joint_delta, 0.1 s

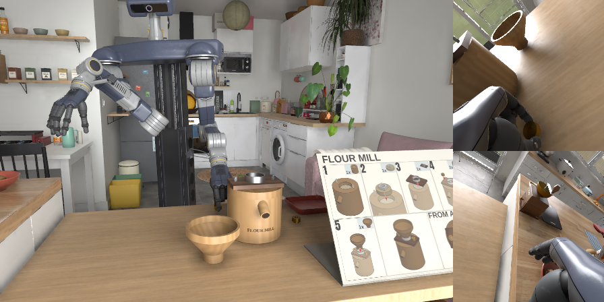R joints -70 54 62 123 -47 -95 -29, 442 -154 295, 4 0 -100, 100 1 4, 96, tips 15 -12 123, 21 106 124, 4 106 125, -13 107 122, -28 104 102. L joints 9 -30 13 114 6 -49 2, 310 282 31, -1 1 -100, -93 -38 1, 10, tips 15 -30 124, 16 -65 125, 7 -45 63, -11 -43 56, -22 -42 51. Torso joints 646. Base. Camera 1319 508 401, -97 -19 -17, -19 98 0

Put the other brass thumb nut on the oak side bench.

R499499499500498501501500 L497501499475499525503490t502486496i502513496m500501500r500501500l500500500 B500500500
